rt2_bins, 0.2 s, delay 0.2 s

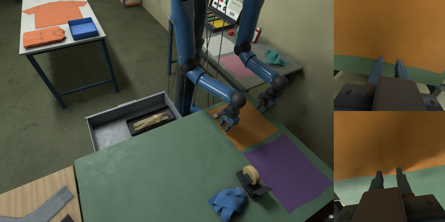R 463 -93 185, 0 -1 -100, 100 3 0, 33. L 455 190 184, 0 0 -100, -100 -3 0, 31. Base. Camera 813 -635 1007, -56 28 -78, 43 90 2

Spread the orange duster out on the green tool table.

0 128 128 127 128 128 128 167 128 128 127 128 128 128 171 128 128 128
